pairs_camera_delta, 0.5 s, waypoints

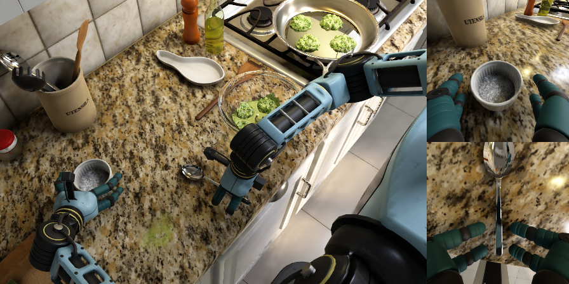R 44 120 908, -14 50 85, 49 -71 50, 30, tips 19 -23 109, 19 23 109, -19 23 109, -19 -23 109. L -280 96 885, 2 -40 92, 100 2 -1, 109, tips 19 63 131, 19 -63 131, -19 -63 131, -19 63 131. Camera 825, 0 -57 -82

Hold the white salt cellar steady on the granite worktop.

R: position x=+1 y=+9 z=+13 rotation rx=-0.1 ry=+0.0 rz=-0.1 grip=-1 thumb thumb_x=+0 thumb_y=+0 thumb_z=+0 index index_x=+0 index_y=-1 index_z=+0 middle middle_x=+0 middle_y=-1 middle_z=+0 ring ring_x=+0 ring_y=+0 ring_z=+0 | L: position x=+1 y=-5 z=+22 rotation rx=+0.0 ry=+0.1 rz=+0.0 grip=+1 thumb thumb_x=+0 thumb_y=+0 thumb_z=+0 index index_x=+0 index_y=+0 index_z=+0 middle middle_x=+0 middle_y=+0 middle_z=+0 ring ring_x=+0 ring_y=+0 ring_z=+0
